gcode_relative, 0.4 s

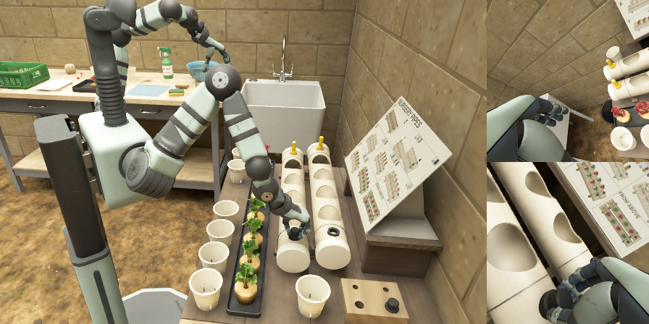R 414 -398 130, 2 3 -100, 91 -41 1, 18, tips 12 23 104, 18 54 106, 3 53 105, -10 48 102. L 467 150 483, 0 0 -100, -100 0 0, 81, tips 13 10 103, 18 -89 104, 3 -90 105, -11 -90 102. Base. Camera -118 -952 796, 47 73 -50, 84 -54 0

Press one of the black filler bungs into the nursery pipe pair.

T1 G91 G1 X-0.4 Y0.3 Z0.8 A0.0 B0.0 C0.0 S19.9
T1 M100 (thumb) -4.2 -29.2 11.2
T1 M100 (index) 1.3 19.0 6.5
T1 M100 (middle) -1.3 9.5 3.5
T1 M100 (ring) 0.0 1.1 0.0
